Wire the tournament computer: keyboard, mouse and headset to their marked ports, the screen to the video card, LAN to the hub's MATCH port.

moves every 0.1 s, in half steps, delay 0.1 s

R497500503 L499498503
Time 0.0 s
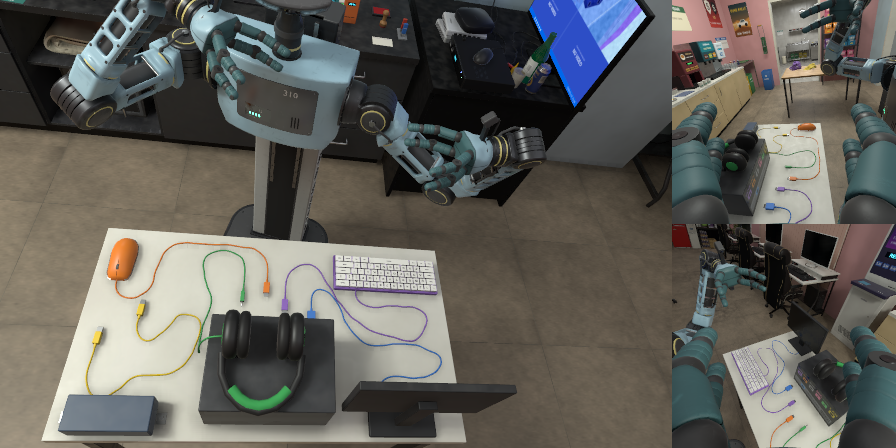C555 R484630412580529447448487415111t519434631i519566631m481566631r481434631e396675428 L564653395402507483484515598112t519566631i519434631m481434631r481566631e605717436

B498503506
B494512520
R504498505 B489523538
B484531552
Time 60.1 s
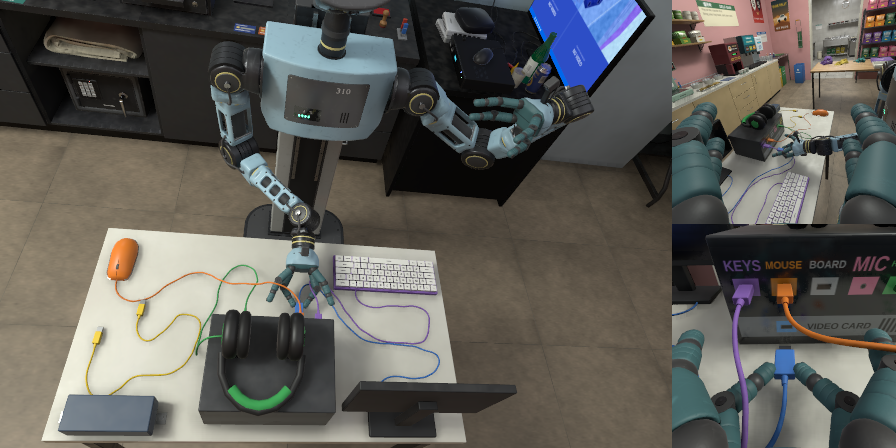C555 R517759363502527404400500498111t519425627i519575626m481516630r481485630e466749474 L608653422409507459460515590112t519566631i519434631m481434631r481566631e638717472

hold
hold
R498500482
R500500464502498499500
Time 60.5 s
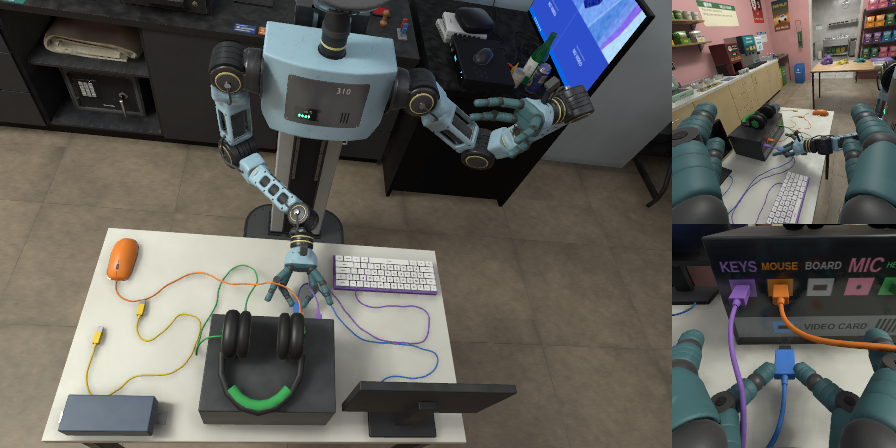C555 R516759363501527404400500499111t519425627i519575626m481516630r481485630e466749474 L608653422409507459460514590112t519566631i519434631m481434631r481566631e638717472

R499500456502496499500
R500498460
R499498468
R499498479
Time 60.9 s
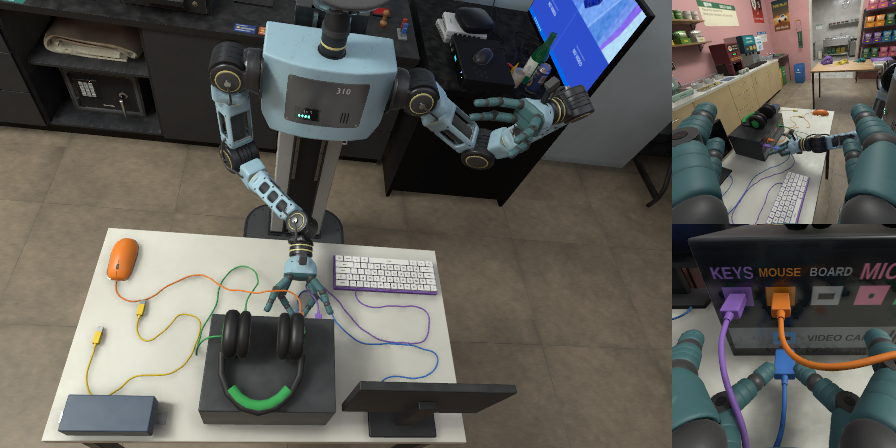C555 R517759356503528404400500497111t519425627i519575626m481516630r481485630e468748469 L608653422409507458460514590112t519566631i519434631m481434631r481566631e638717472

R499498485
R498498488
hold
hold
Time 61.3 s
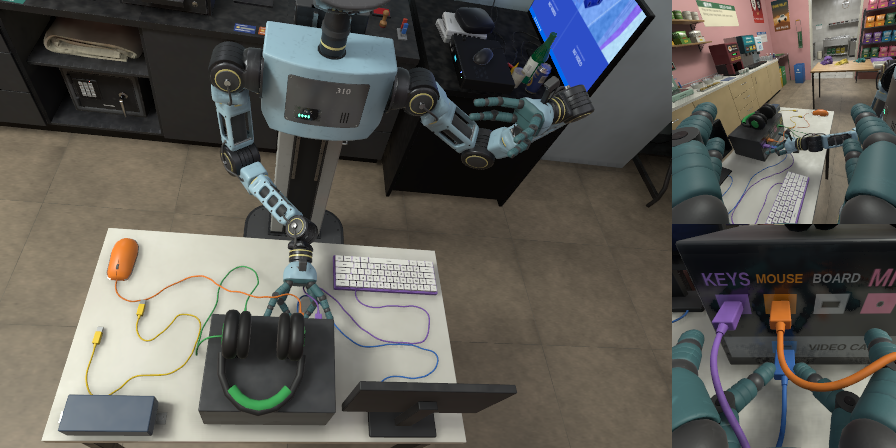C555 R517759352503528404400500497111t519425627i519575626m481516630r481485630e468748466 L608653422409507458460515590112t519566631i519434631m481434631r481566631e638717472

R498500494
hold
hold
R499500492
R499500490
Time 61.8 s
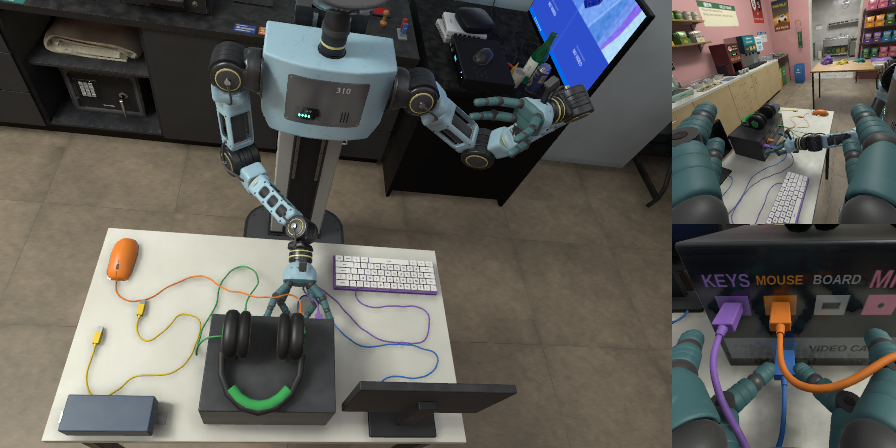C555 R517759352503528404400500497111t519425627i519575626m481516630r481485630e469748466 L608653422409507459460515590112t519566631i519434631m481434631r481566631e638717472

R499500485
R498502484
R498502482
R498502482
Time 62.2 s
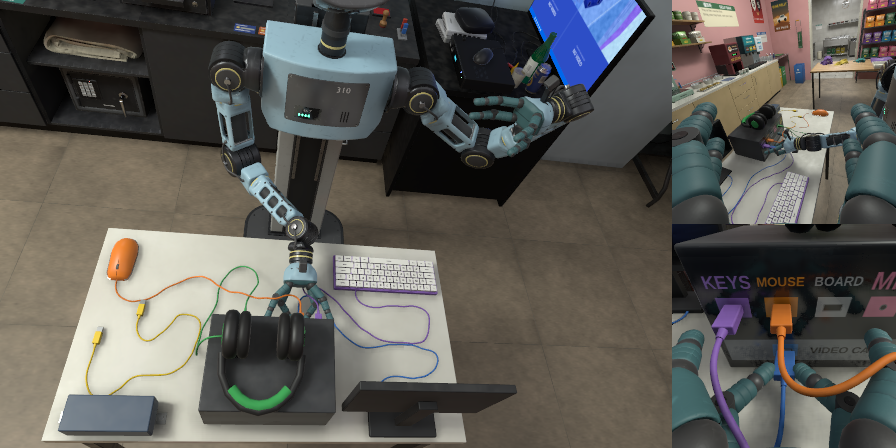C555 R517759351503528404400500497111t519425627i519575626m481515629r481484630e469748465 L608652423409507458460515590112t519566631i519434631m481434631r481566631e638717472

hold
hold
R496502484
hold
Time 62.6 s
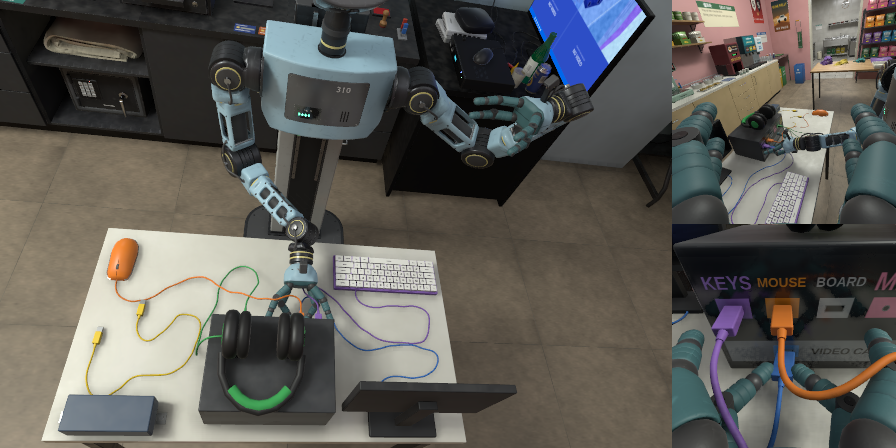C555 R517759351503529404400501497111t519425627i519575626m481514628r481483631e469748464 L608652423409507458460515590112t519566631i519434631m481434631r481566631e638717472

hold
R494500483
R492498484
hold
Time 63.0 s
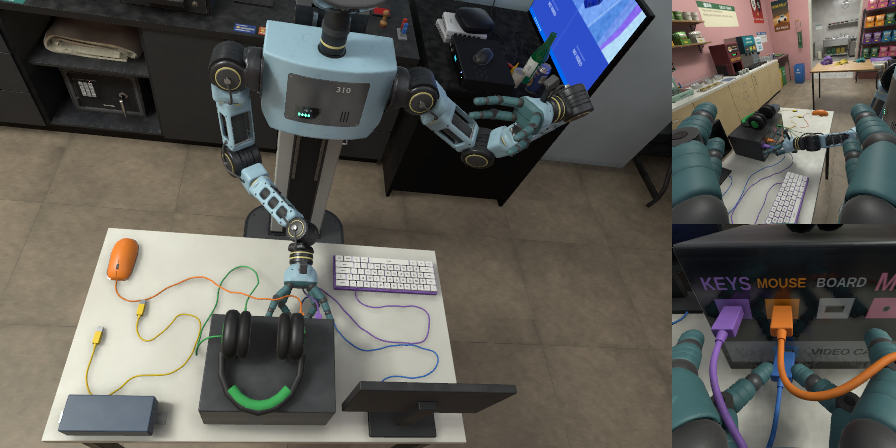C555 R517758351503529404400501497111t519425627i519575626m481513628r481483631e469748464 L608652423409507458460515590112t519566631i519434631m481434631r481566631e638717472

hold
R495504485
R495508485
Re496498489
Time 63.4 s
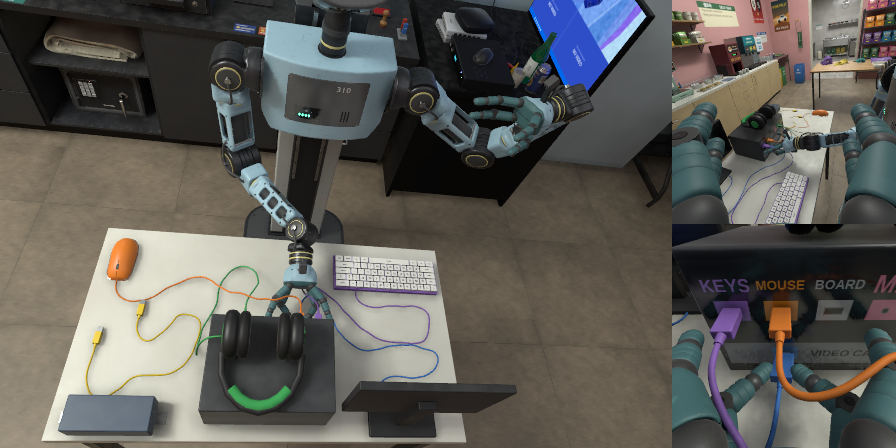C555 R517758350503529404400501497111t519425627i519575626m481513628r481482631e469748464 L608652423409507458460515590112t519566631i519434631m481434631r481566631e638717472

hold
R495502485
R495500487
R495500487
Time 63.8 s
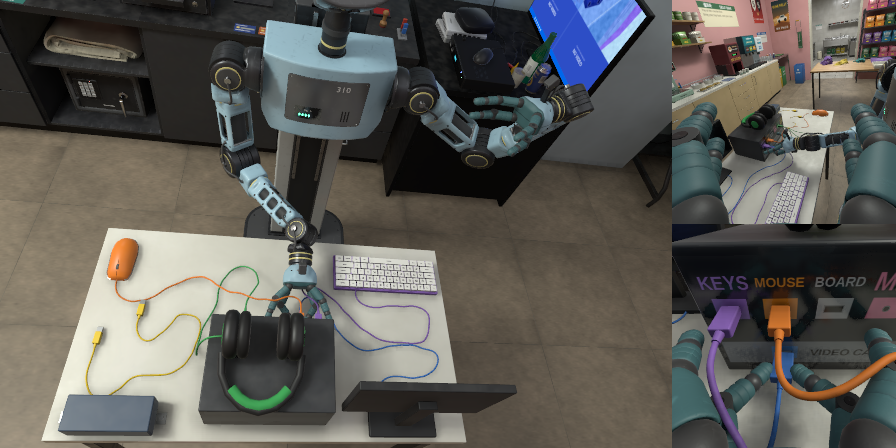C555 R517759350503529404400501497111t519425627i519575626m481513627r481482631e468748463 L608652423409507458460515590112t519566631i519434631m481434631r481566631e638717472

hold
hold
hold
R494502489
R492502490
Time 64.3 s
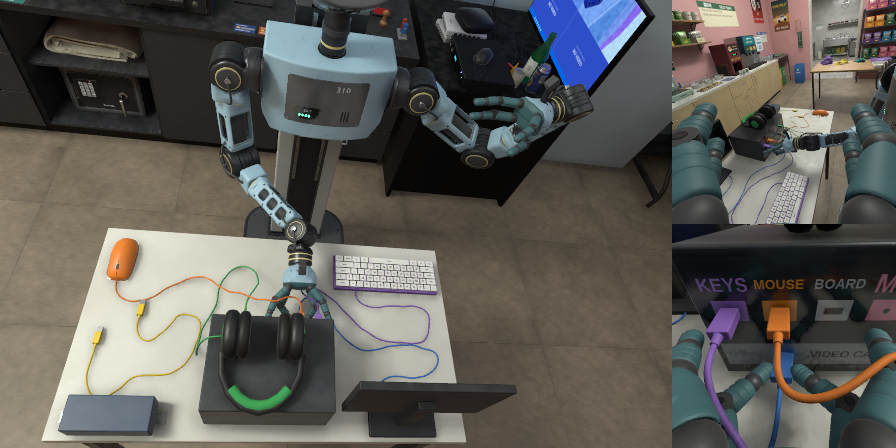C555 R517759350503528404400501497111t519425627i519575626m481513628r481482631e468748463 L608653423409507459460515590112t519566631i519434631m481434631r481566631e638717472

hold
R492502490
hold
hold
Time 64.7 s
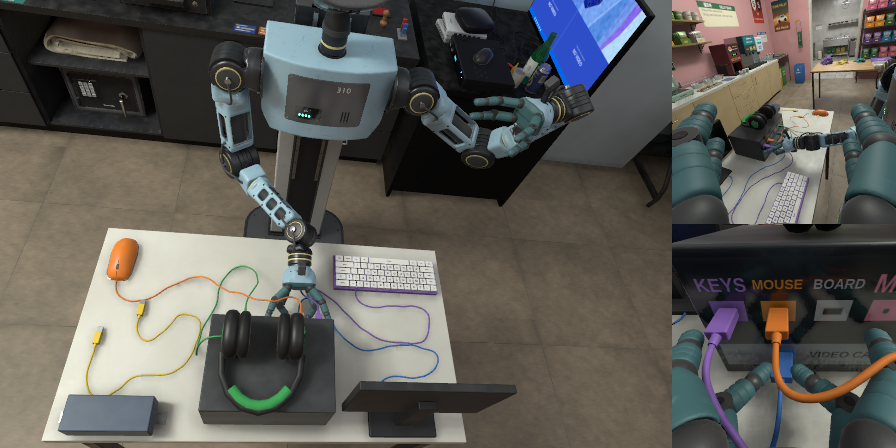C555 R516759350504528404400501496111t519425627i519575626m481513628r481482631e468748463 L608653423409507458460515590112t519566631i519434631m481434631r481566631e638717472

hold
R495500498
R495500504
hold
hold
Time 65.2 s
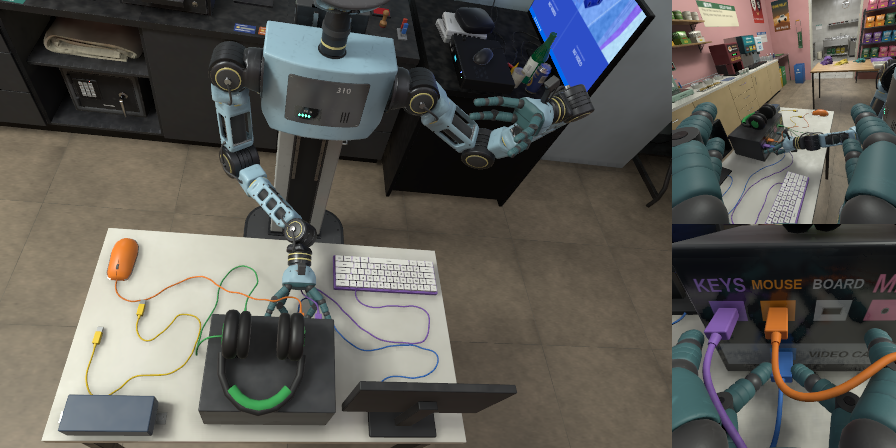C555 R516759350504528404400501497111t519425627i519575626m481514628r481482631e468748464 L608653422409507458460515590112t519566631i519434631m481434631r481566631e638717472

hold
hold
Ri500508496m500513499r500491500
Rm500512498r500485499
Ri500507496m500511496r500484499
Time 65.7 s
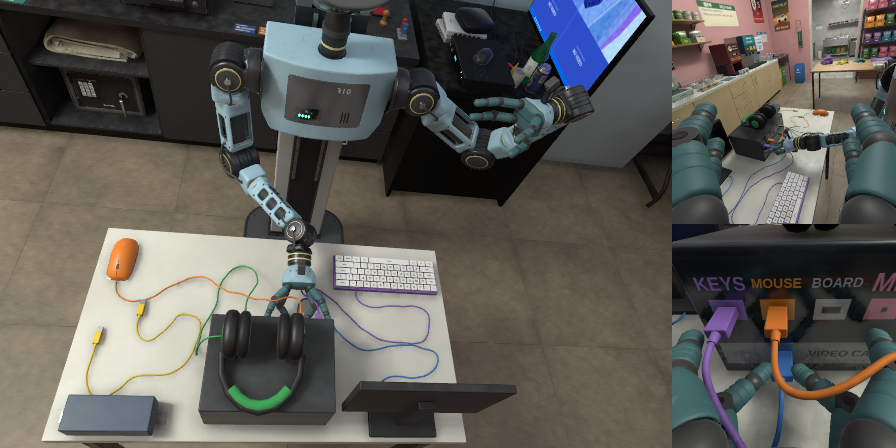C555 R516759350503528404400501497111t519425627i519577625m481515628r481482631e468748464 L608653422409507459460514590112t519566631i519434631m481434631r481566631e638717472

Rm500510499r500490499
Rm500503503r500501501
Rm500499505r500506501
Rr500507501
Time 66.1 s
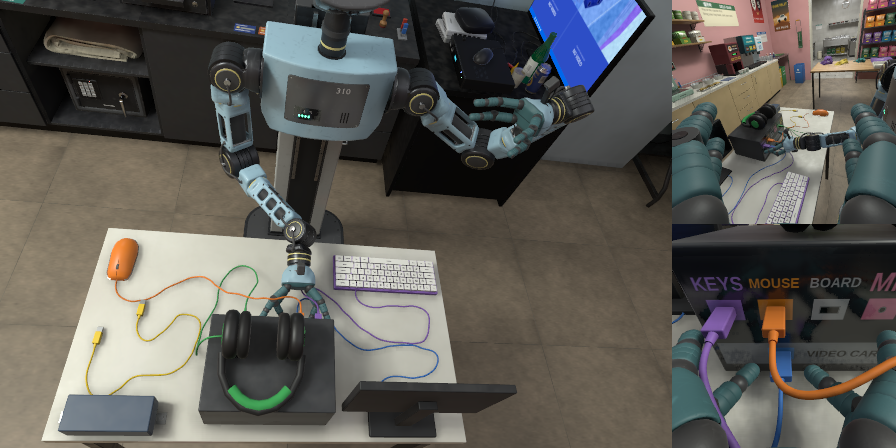C555 R516759350503528404400500497111t519425627i519583621m481527627r481469630e468748464 L608653422409507459460514590112t519566631i519434631m481434631r481566631e638717472

hold
hold
hold
R498496524t500512504i500479509m500502500r500498500
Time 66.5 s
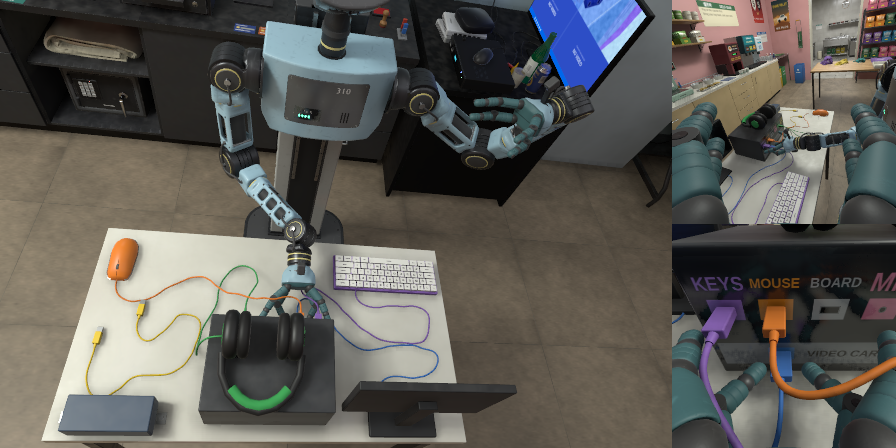C555 R516759350503528404400500497111t519425627i519584621m481525631r481475631e468748464 L608653422409507459460514590112t519566631i519434631m481434631r481566631e638717472

R499494549t500521504i500470510
R498494573t500519503
R498492584t500514501i500481503e479504561
R497490588t500513500i500486500
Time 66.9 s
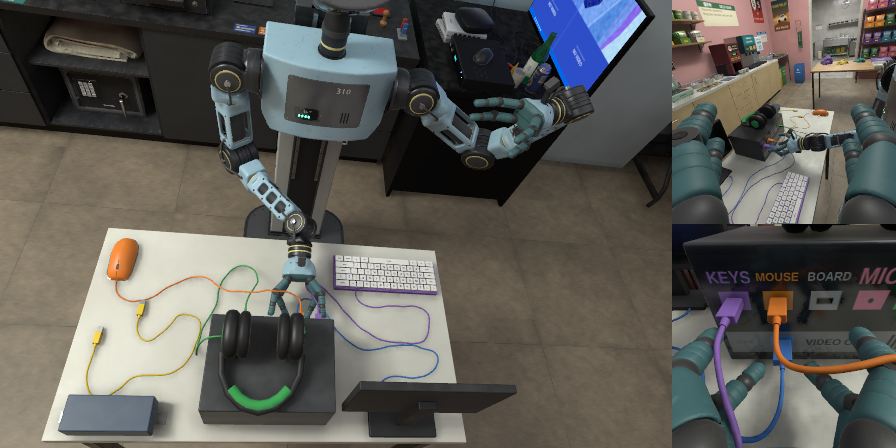C555 R516758357503528404400500497101t519443631i519560630m481526631r481474631e467749470 L608653422409507459460514590112t519566631i519434631m481434631r481566631e638717472

R497482586t500513500i500488500
R494454572t500512500i500488500
R485428554501500502500t500512500i500487500
R457422528505496513500t500512500i500488500e471500508
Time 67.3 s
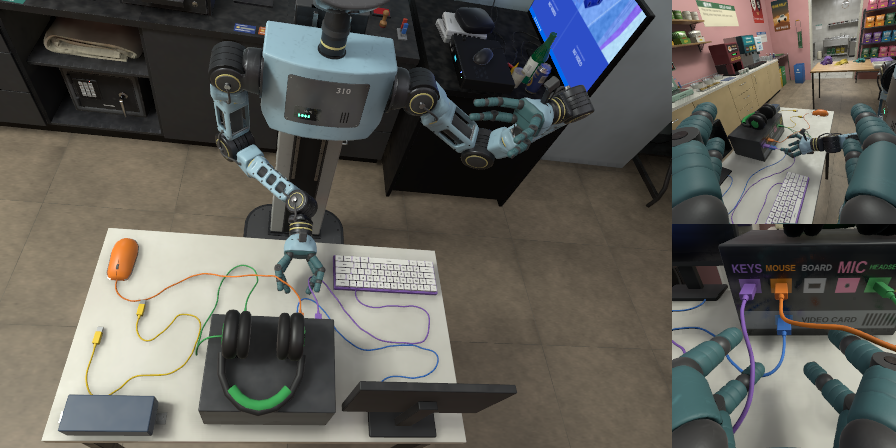C555 R516754372503528404400501497070t519458631i519545631m481527631r481473631e463749481 L608653422409507459460514590112t519566631i519434631m481434631r481566631e637717472

R424434508511492526500t500512500i500488500e446500485
R402450493518484545500t500505500i500494500e424498459
R396466488525476559500t500504500i500495500e413490442
R404474488531468568500t500501500i500499500m500499500r500502500e412484427
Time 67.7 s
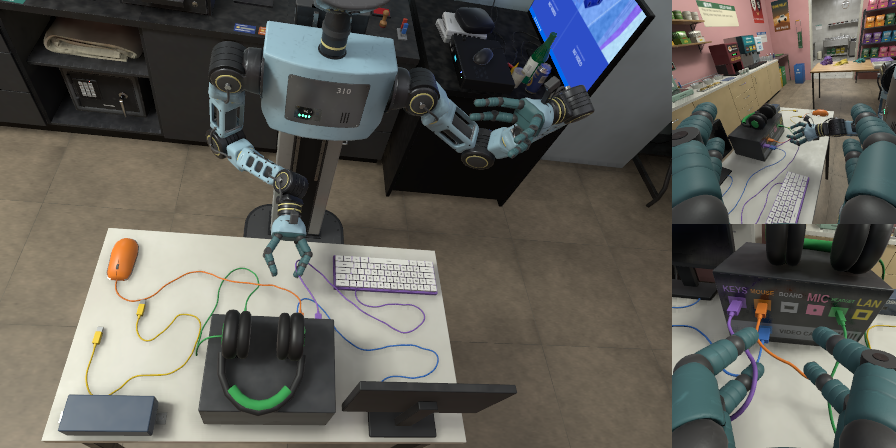C555 R505742375503535406401487491044t519471631i519532631m481527631r481473631e454748481 L608653422409507459460514590112t519566631i519434631m481434631r481566631e638717472

R415480488533464573500t500517495i500475493m500476492r500526491e416474420
R423484492533458573500t500501500i500497500m500501500r500501500e420466418
R428486494534454571500e423458421
R428490496534450566500m500512503r500489502e425450427
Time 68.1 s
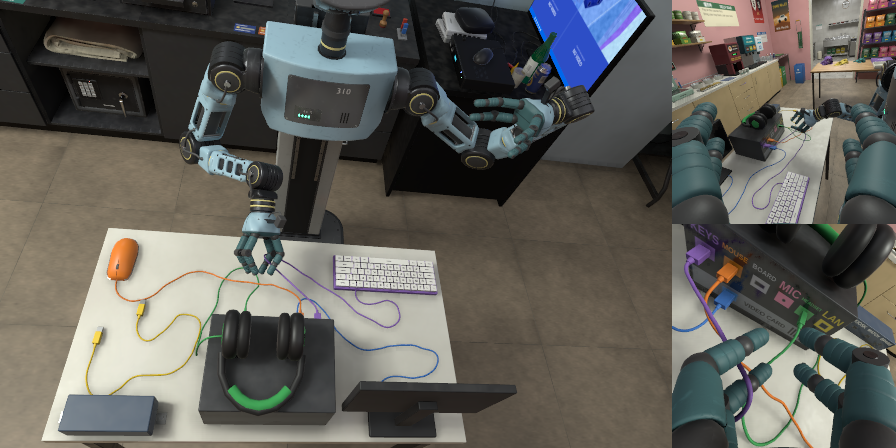C555 R489739372503554416420450465021t519481629i519518629m481515628r481482629e439744467 L608653422409507458460514590112t519566631i519434631m481434631r481566631e637717472

R430492493536446564500r500493501
R433496490536442559500
R433500490537440557500
R432502488536436553500
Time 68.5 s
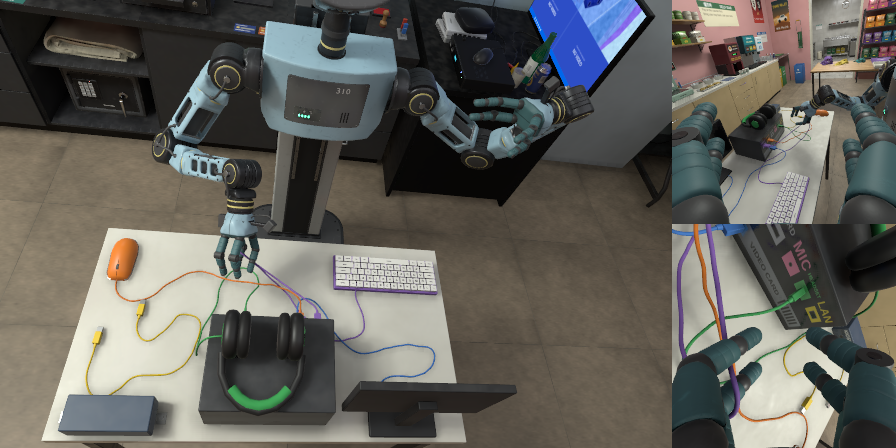C555 R477738371503572430461437433037t519473631i519527631m481527631r481470631e425735455 L608653422409507458460514590112t519566631i519434631m481434631r481566631e638717472

R430504489535432549500t500499500r500501500
R431508484535430545500r500502500
R428510483536428542500r500503499
R423510481537424538500t499495501r500504499
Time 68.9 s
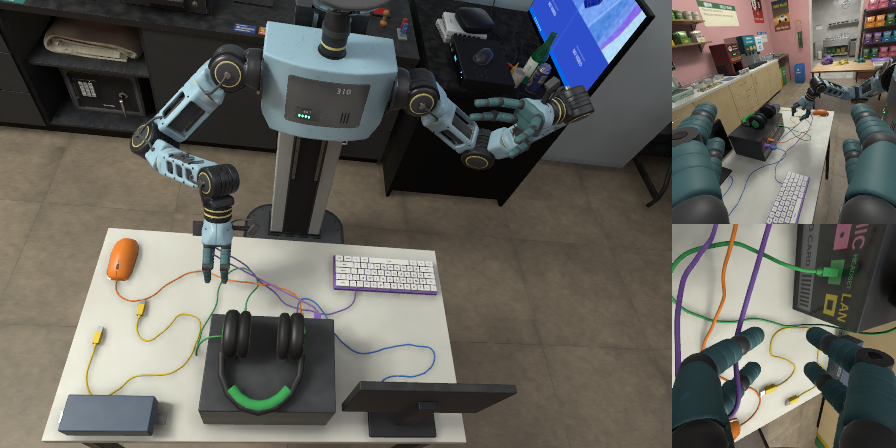C555 R466740369502586449512449415034t519476630i519527631m481527631r481469632e417724448 L608653422409507458460514590112t519566631i519434631m481434631r481566631e638717472

R417508481537422533500t499492501
R409508482538420529500t498487502r500503499
R398506481537418525500t498482503
R398508475536414517500t498483503
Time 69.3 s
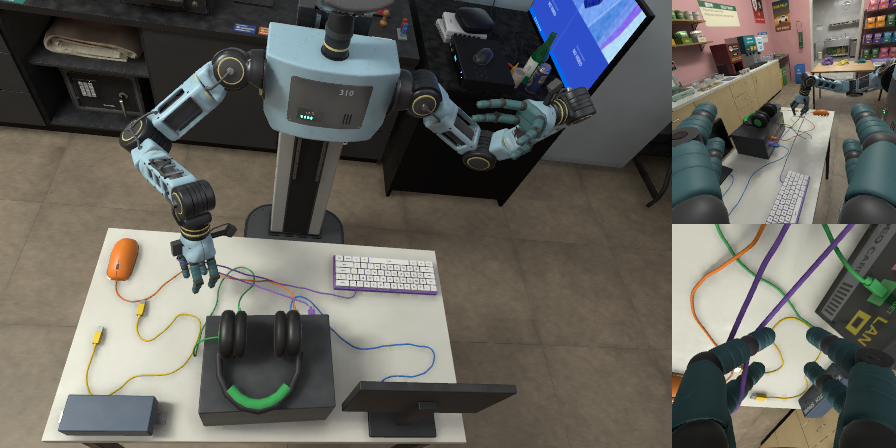C555 R455741365501596471559476423029t519482629i519527631m481527631r481474631e413715442 L610653422409507458459514590112t519566631i519434631m481434631r481566631e638717472

R401508467535414515500t499486502
R399510460536416511500t499486502r500499500
R393518457534420507500t500486501
R406544463529430503500
